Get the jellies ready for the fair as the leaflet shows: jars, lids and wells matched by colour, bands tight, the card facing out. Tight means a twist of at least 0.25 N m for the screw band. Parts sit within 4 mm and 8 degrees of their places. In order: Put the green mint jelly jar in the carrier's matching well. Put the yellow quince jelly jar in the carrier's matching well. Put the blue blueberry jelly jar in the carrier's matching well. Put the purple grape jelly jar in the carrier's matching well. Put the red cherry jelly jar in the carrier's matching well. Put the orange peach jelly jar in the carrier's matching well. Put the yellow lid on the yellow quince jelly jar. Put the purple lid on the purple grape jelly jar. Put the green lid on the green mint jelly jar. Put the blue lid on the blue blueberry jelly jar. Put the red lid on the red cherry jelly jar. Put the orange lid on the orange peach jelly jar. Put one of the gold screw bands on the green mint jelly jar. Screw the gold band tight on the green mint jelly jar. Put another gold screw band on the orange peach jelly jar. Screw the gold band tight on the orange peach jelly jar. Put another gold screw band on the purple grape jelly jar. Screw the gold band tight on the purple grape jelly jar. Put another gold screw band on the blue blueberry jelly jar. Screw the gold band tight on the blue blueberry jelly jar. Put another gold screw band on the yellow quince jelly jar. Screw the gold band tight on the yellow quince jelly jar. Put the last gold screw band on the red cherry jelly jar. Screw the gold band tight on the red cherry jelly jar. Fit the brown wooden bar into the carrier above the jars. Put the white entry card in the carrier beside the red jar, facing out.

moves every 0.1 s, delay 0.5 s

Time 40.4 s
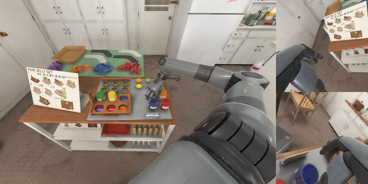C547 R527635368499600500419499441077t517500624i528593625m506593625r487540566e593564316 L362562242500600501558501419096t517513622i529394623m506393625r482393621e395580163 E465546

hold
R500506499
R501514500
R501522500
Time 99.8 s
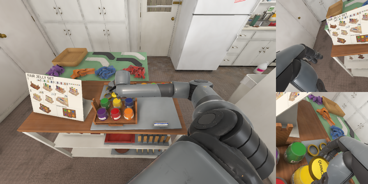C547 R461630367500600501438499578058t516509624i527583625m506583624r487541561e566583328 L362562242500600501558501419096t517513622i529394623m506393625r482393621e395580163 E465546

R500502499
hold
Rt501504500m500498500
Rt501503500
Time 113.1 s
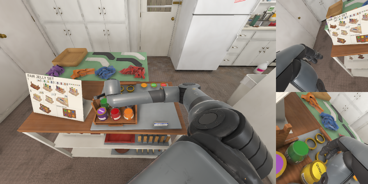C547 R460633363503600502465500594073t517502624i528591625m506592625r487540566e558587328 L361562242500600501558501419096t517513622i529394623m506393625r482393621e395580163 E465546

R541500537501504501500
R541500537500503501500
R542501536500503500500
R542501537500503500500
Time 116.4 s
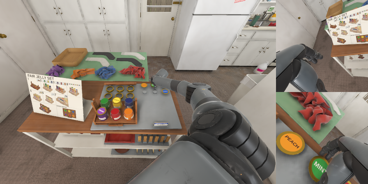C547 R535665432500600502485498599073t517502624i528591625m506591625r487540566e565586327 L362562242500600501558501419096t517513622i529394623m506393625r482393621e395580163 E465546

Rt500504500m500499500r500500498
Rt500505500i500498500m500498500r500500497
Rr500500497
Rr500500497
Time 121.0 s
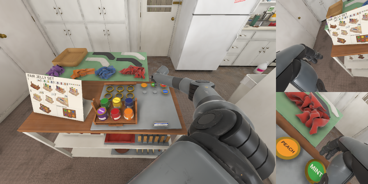C547 R536660433500600501485499599073t516502623i528591625m506591625r487540567e568582327 L362562242500600501558501419096t517513622i529394623m506393625r482393621e395580163 E465546

R501500500
Rt501505501i500499500m500497500
Rt501507501i499494500m500495500
Ri499490499m500495500
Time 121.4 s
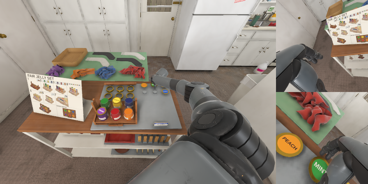C547 R536664433500600501486499599073t516502623i528591625m506591625r487540567e564585327 L362562242500600501558501419096t517513622i529394623m506393625r482393621e395580163 E465546

Rt500504500m500495500
Rt500503500i500496500m500495500
Rt500500499i500499500m500499500
Rt500503500i500498500r500500498
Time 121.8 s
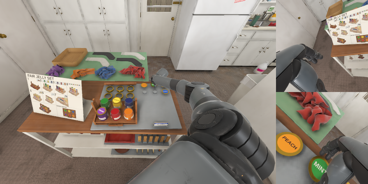C547 R536664433500600501486499599069t517505624i528591625m506590625r487540567e564585327 L362562242500600501558501419096t517513622i529394623m506393625r482393621e395580163 E465546

Rr500500497
R500500500t500505500i500496500m500498500r500500497
Rm500497500r500500497
Rr500500497
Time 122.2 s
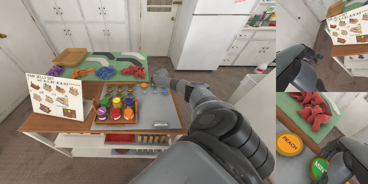C547 R536664433500600501486499599059t517509624i527583625m506584625r487540567e564585327 L362562242500600501558501419096t517513622i529394623m506393625r482393621e395580163 E465546

Rt500504500m500497500r500501498
hold
Rt500502500i500501500
Ri500497500m500498500r500500501
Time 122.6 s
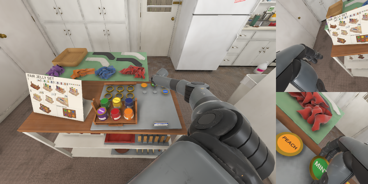C547 R536665433500600501486499599056t517510624i527582625m506584625r487540564e564585327 L362562242500600501558501419096t517513622i529394623m506393625r482393621e395580163 E465546

Rt500499500m500499500r500500502
hold
Rr500500502
Rt500501500
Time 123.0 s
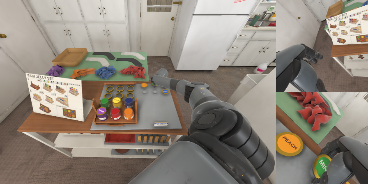C547 R536665433500600501486499599050t517514624i527579625m506581625r487541561e564585327 L362562242500600501558501419096t517513622i529394623m506393625r482393621e395580163 E465546

Rr500500502
Rt500501500
hold
hold
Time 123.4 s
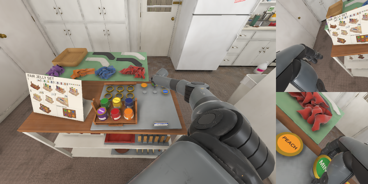C547 R536665433500600501486499599049t517513624i526577625m506580625r487541563e564585327 L362562242500600501558501419096t517513622i529394623m506393625r482393621e395580163 E465546

Rt500501500
Rt500499500i500501500
Rt500498500i500502500m500502500
Rt500497500i500503500m500503500
Rt500497500i500504500m500504500
Rt500492500i501510500m500508500
Rt500491500i501511500m500509500r500499501
Rt500494500m500507500
Rt500497500
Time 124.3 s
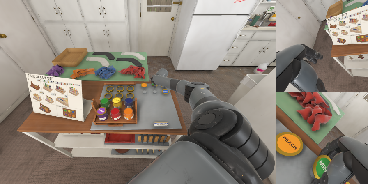C547 R536665433500600501486499599051t517512624i526578625m506580625r487541565e564585327 L362562242500600501558501419096t517513622i529394623m506393625r482393621e395580163 E465546

R500499500r500500501
R500497500
R500494500
R500488500
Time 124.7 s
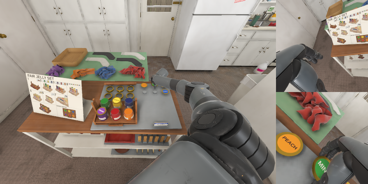C547 R536665433500600501486499599067t517505624i527588625m506588625r487541565e564585327 L362562242500600501558501419096t517513622i529394623m506393625r482393621e395580163 E465546

R500482500
R500479500
R500481500
R500488500
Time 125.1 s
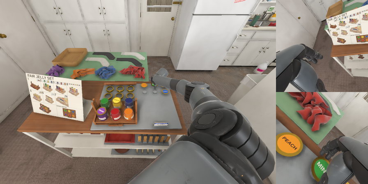C547 R536664433500600501486499599073t516502624i528591625m506591625r487540567e564585327 L362562242500600501558501419096t517513622i529394623m506393625r482393621e395580163 E465546

hold
hold
hold
R502506501
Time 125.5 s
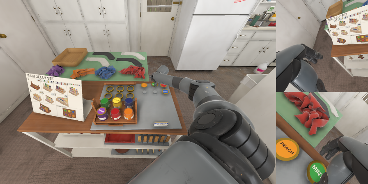C547 R536657433500600501486499599073t516502624i528591625m506591625r487540567e568582327 L362562242500600501558501419096t517513622i529394623m506393625r482393621e395580163 E465546

R503513502501500500500
R503518502
R503519502501500500500
R502516501
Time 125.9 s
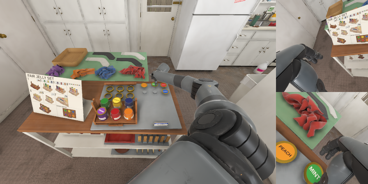C547 R536654433500600501486499599073t516502624i528591625m506591625r487540567e570580327 L362562242500600501558501419096t517513622i529394623m506393625r482393621e395580163 E465546

R501511500
R500505500
hold
R500500500
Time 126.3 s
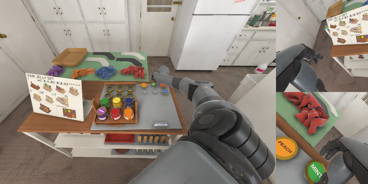C547 R537660434500600502486498599073t516502624i528591625m506591625r487540567e567583327 L362562242500600501558501419096t517513622i529394623m506393625r482393621e395580163 E465546

hold
hold
hold
Rt500505500i499494500m500495500
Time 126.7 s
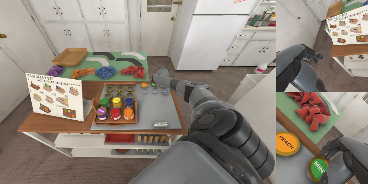C547 R537664434500600502486498599073t516502624i528591625m506591625r487540567e564585327 L362562242500600501558501419096t517513622i529394623m506393625r482393621e395580163 E465546

Rt500510500
Rt500505500i499495500m500495500
Rt500504500i500495500m500495500
Rt500499500i500499500m500499500
Rt501504500i500498500m500499500r500500499
Rr500500497
Rt500505500i500498500m500498500
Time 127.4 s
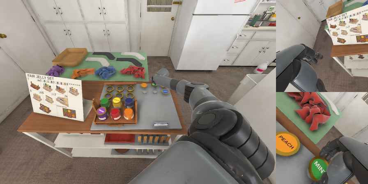C547 R537664434500600502486498599062t516508624i527586625m506587625r487540567e564586327 L362562242500600501558501419096t517513622i529394623m506393625r482393621e395580163 E465546

Rt500505500i500497500r500500497
Rr500500497
hold
Rr500501498
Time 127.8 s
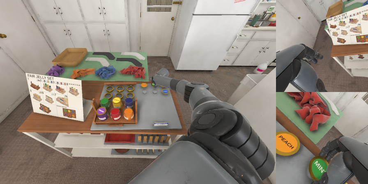C547 R537664434500600502486498599060t517509624i527584625m506585625r487540566e563585327 L362562242500600501558501419096t517513622i529394623m506393625r482393621e395580163 E465546

hold
R500494499
R499483499
R497470498500499501500
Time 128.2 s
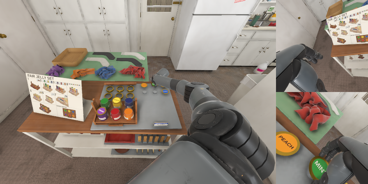C547 R537664434500600502486498599059t517509624i527584625m506585625r487540562e564585327 L362562242500600501558501419096t517513622i529394623m506393625r482393621e395580163 E465546

R493459495500497501500e525476499
R487454491500495500500
R479454486500494500500
R471461481500494500500
R465468477499494500500
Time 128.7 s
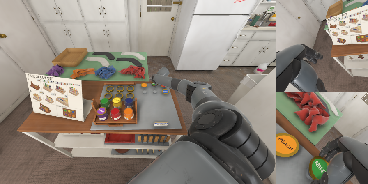C547 R537661434500600503486497599059t517509624i527584625m506584625r487541561e566584327 L362562242500600501558501419096t517513622i529394623m506393625r482393621e395580163 E465546

R460475474499494501500
R457481473499494501500
R457488472499493500500
R456493471500493500500e496500503
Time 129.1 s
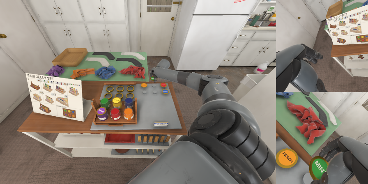C547 R531642430499600503479497598059t517509624i527584625m506584625r487541561e577574326 L361562242500600501558501419096t517513622i529394623m506393625r482393621e395580163 E465546

R455496471500494500500e493502504
R455498471500494501500
R455499470499494501500
R456500470499494500500
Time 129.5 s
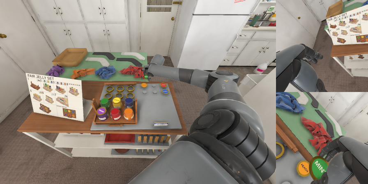C547 R515631419499600503471497596059t517509624i527584625m506584625r487541561e580569325 L362562242500600501558501419096t517513622i529394623m506393625r482393621e395580163 E465546

R455500470500493500500
R455500471500493500500
R455500470500494500500
R455500470500494501500e475510507
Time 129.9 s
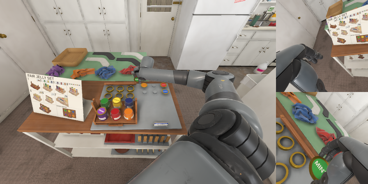C547 R495629406498600503461496592059t517509624i527584625m506584625r487541561e578571326 L362562242500600501558501419096t517513622i529394623m506393625r482393621e395580163 E465546

R455500470500494501500e475509506
R456499471500494500500e472510505
R456499471500494500500e470510504
R456500471500494501500e469509503
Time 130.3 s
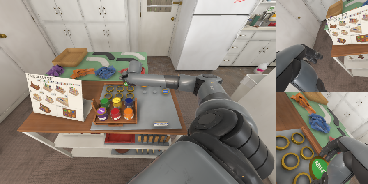C547 R476629392499600503453497588059t517509624i527584625m506584625r487541561e570577329 L362562242500600501558501419096t517513622i529394623m506393625r482393621e395580163 E465546

R462500474500494501500
R471500480500495500500
R482500488
R493500495
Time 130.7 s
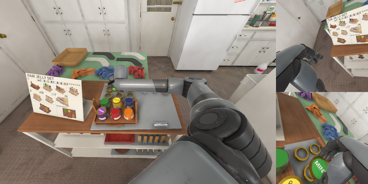C547 R457629379498600503445497584059t517509624i527584625m506584625r487541561e559581331 L362562242500600501558501419096t517513622i529394623m506393625r482393621e395580163 E465546

hold
hold
hold
R500510499
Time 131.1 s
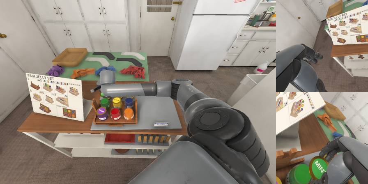C547 R440629368498600503438496579059t517509624i527584625m506584625r487541561e547584332 L362562242500600501558501419096t517513622i529394623m506393625r482393621e395580163 E465546

R500520498
R501528498
R501530499
R500523500
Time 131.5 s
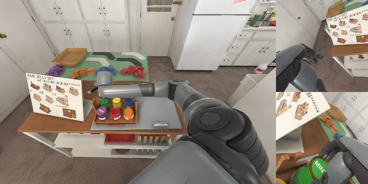C547 R438629367498600502438497578059t517509624i527584625m506584625r487541561e545585332 L362562242500600501558501419096t517513622i529394623m506393625r482393621e395580163 E465546

R500514500
R500507499
R500502499
R501500500500500499500
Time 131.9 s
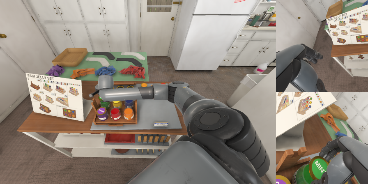C547 R439636366498600502438497578059t517509624i527584625m506584625r487541561e545588330 L362562242500600501558501419096t517513622i529394623m506393625r482393621e395580163 E465546

hold
hold
Rt500503500i500498500
Rt500501500i500499500m500499500
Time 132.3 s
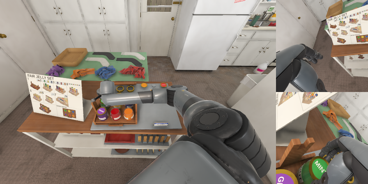C547 R438644366497600502438497578059t517509624i527584625m506584625r487541561e544591328 L362562242500600501558501419096t517513622i529394623m506393625r482393621e395580163 E465546

Rt500499500i500501500m500501500
Rt500499500i500502500m500502500
Rt500498500i500502500m500503500
Rt500497500i500503500m500503500
Rt500494500i501506500m500505500r500500501
Rr500499503
Ri500503500r500499504
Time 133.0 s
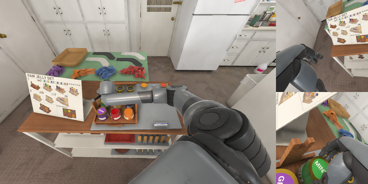C547 R439644366498600502438497578060t516509624i527584625m506585625r487541561e544591329 L362562242500600501558501419096t517513622i529394623m506393625r482393621e395580163 E465546

Rr500499504
hold
Rr500500502
R500497500
R504489502
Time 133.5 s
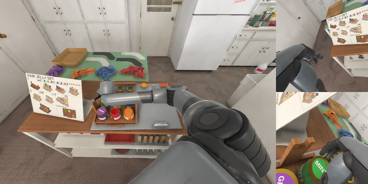C547 R439644366498600502438497578072t516503624i528591625m506591625r487541563e544591328 L362562242500600501558501419096t517513622i529394623m506393625r482393621e395580163 E465546

R511481504e512488506
R525479509500499500500
R540481515500498500500
R549488518500497500500
R551494519500497500500
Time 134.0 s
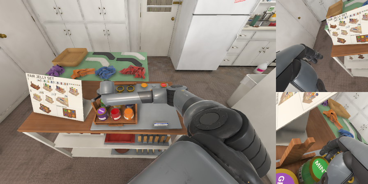C547 R439643366498600502438497578073t516502624i528591625m506591625r487540567e544591329 L362562242500600501558501419096t517513622i529394623m506393625r482393621e395580163 E465546

R552498519499497500500e542477493
R551500519499497500500e539474492
R552500519500497500500
R552500519500497500500
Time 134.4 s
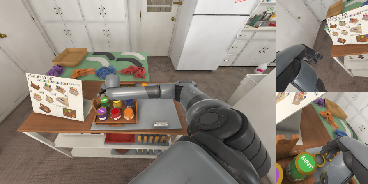C547 R449635370498600503437497577073t516502624i528591625m506591625r487540567e555585330 L362562242500600501558501419096t517513622i529394623m506393625r482393621e395580163 E465546

R552500519500497500500
R552500519500497500500
R551500519499497499500
R552500519499497499500
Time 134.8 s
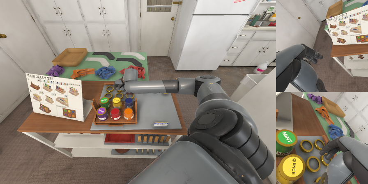C547 R471633379498600502433497574073t516502624i528591625m506591625r487540567e573575327 L362562242500600501558501419096t517513622i529394623m506393625r482393621e395580163 E465546

R551500519500497500500
R551501519500497500500
R552501519500497500500
R552503518499497500500
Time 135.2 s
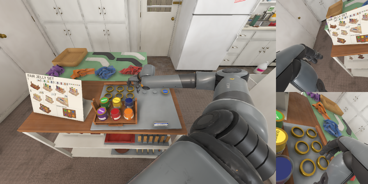C547 R494633387497600503430496571073t516502624i528591625m506591625r487540567e586564322 L361562242500600501558501419096t517513622i529394623m506393625r482393621e395580163 E465546

R552505518499497499500
R550508518500497499500
R549513517500497500500
R547519516499497500500
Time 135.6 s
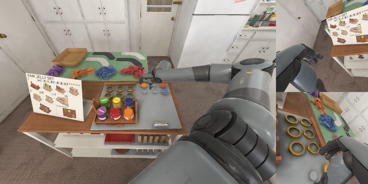C547 R516633396497600502426496568073t516502624i528591625m506591625r487540567e592552318 L362562242500600501558501419096t517513622i529394623m506393625r482393621e395580163 E465546

R542527515500497500500
R534534512500497499500e489533508
R521534507500498499500e488527506
R509526503500498500500
